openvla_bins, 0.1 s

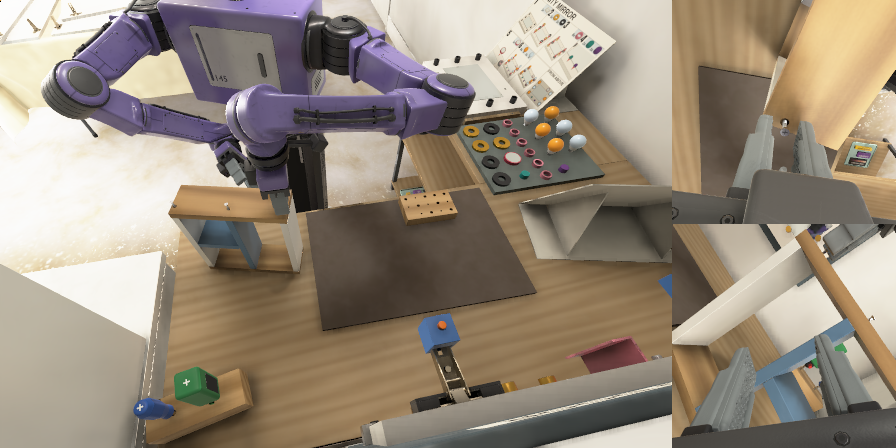R -226 -101 816, 50 72 -48, -36 -33 -87, 50. L -110 -42 644, 1 57 82, -16 -81 56, 21. Base. Camera 799, -2 -56 -83

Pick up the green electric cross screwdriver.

128 128 128 128 128 128 137 132 126 118 127 127 125 56 128 128 128
